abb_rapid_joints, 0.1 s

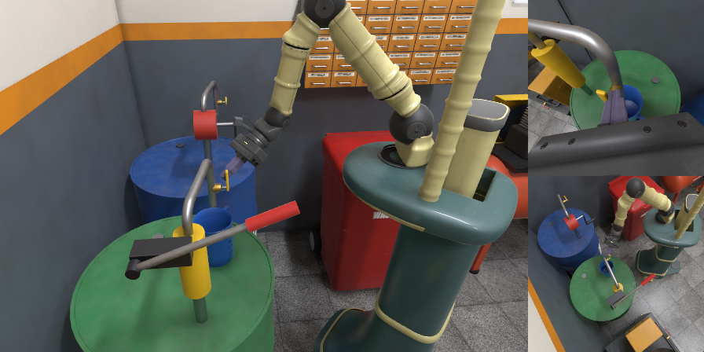R joints -34 37 -3 130 129 46 13, 428 362 290, 23 77 -59, 96 -29 0, 0. Torso joints 899. Camera -168 921 800, 53 -66 -53, -78 -63 0
MoveAbsJ [-33.6,36.8,-3.0,130.4,129.4,46.3,13.4], vmax, fine, tool0;
g_MoveTo 0.0;
Set_torso [898.9];

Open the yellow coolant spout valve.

MoveAbsJ [-29.7,33.9,-1.6,132.1,122.7,46.7,19.2], vmax, fine, tool0;
